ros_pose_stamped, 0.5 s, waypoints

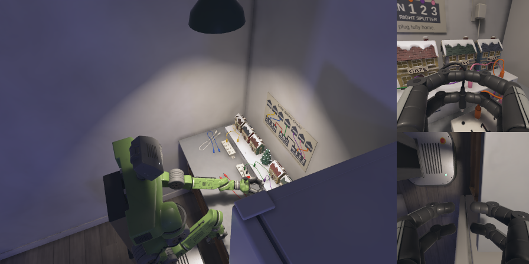R 292 -158 49, 0 0 -100, 100 0 0, 20, tips 19 -18 131, 18 18 131, -18 19 131, -18 -19 131. L 683 -10 128, 90 -42 -8, -42 -91 0, 0, tips 18 7 132, 18 -4 129, -18 -11 129, -18 11 129. Base. Camera 79 -714 1532, 20 67 -71, 93 -35 -7
right_pose: {position: {x: 0.2918, y: -0.1576, z: 0.0485}, orientation: {x: 0.708, y: 0.706, z: 0.000, w: 0.002}}
right_gripper: {position: 0.0203}
right_thumb: {thumb_x: 0.0188, thumb_y: -0.0182, thumb_z: 0.1308}
right_index: {index_x: 0.0184, index_y: 0.0182, index_z: 0.1308}
right_middle: {middle_x: -0.0184, middle_y: 0.0186, middle_z: 0.1309}
right_ring: {ring_x: -0.0184, ring_y: -0.0189, ring_z: 0.1306}
left_pose: {position: {x: 0.6832, y: -0.0103, z: 0.1276}, orientation: {x: 0.718, y: -0.160, z: 0.662, w: 0.146}}
left_gripper: {position: 0.0000}
left_thumb: {thumb_x: 0.0182, thumb_y: 0.0073, thumb_z: 0.1315}
left_index: {index_x: 0.0184, index_y: -0.0036, index_z: 0.1294}
left_middle: {middle_x: -0.0184, middle_y: -0.0107, middle_z: 0.1288}
left_ring: {ring_x: -0.0184, ring_y: 0.0108, ring_z: 0.1289}
base: {forward: 0.0000, left: 0.0000, turn_left: 0.000}

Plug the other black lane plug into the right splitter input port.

right_pose: {position: {x: 0.2917, y: -0.1575, z: 0.0485}, orientation: {x: 0.712, y: 0.702, z: 0.001, w: 0.000}}
right_index: {index_x: 0.0184, index_y: 0.0181, index_z: 0.1309}
right_middle: {middle_x: -0.0184, middle_y: 0.0192, middle_z: 0.1310}
right_ring: {ring_x: -0.0184, ring_y: -0.0187, ring_z: 0.1305}
left_pose: {position: {x: 0.6874, y: -0.0162, z: 0.1016}, orientation: {x: 0.690, y: -0.211, z: 0.662, w: 0.204}}
left_thumb: {thumb_x: 0.0181, thumb_y: -0.0122, thumb_z: 0.1147}
left_index: {index_x: 0.0184, index_y: 0.0224, index_z: 0.1067}
left_middle: {middle_x: -0.0184, middle_y: 0.0157, middle_z: 0.1087}
left_ring: {ring_x: -0.0184, ring_y: -0.0156, ring_z: 0.1088}
base: {forward: 0.0000, left: -0.0001, turn_left: 0.000}
